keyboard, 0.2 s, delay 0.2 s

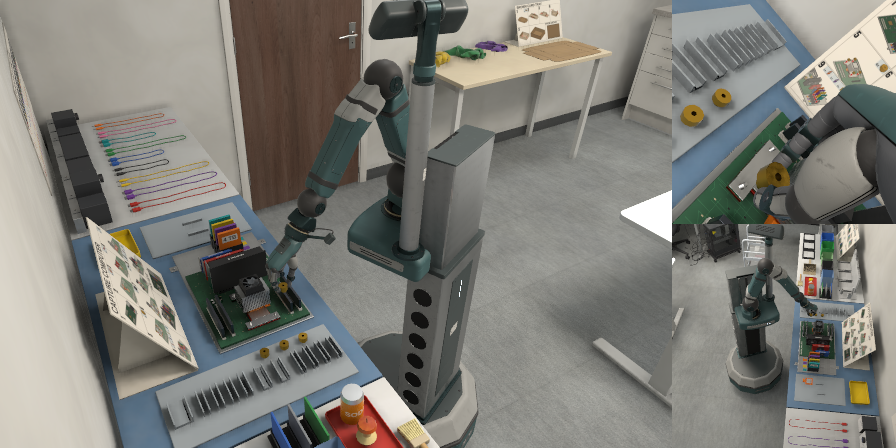R -145 936 1074, 0 100 0, -78 0 -62, 8, tips 15 31 125, 15 64 126, 7 44 66. Base. Camera 1064, 0 57 82, 100 1 0

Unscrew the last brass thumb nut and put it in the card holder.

> d32 f24 s18 q5 x8 middle 0 1 -2
